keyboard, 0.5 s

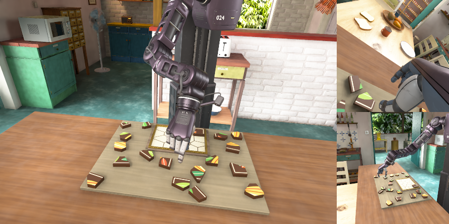R 55 359 431, 0 100 0, -34 0 -94, 26, tips 13 13 104, 13 66 105, 5 37 63, -8 34 56, -18 33 50. Base. Camera 497, 2 48 88, 100 -4 0

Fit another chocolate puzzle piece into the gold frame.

> f46
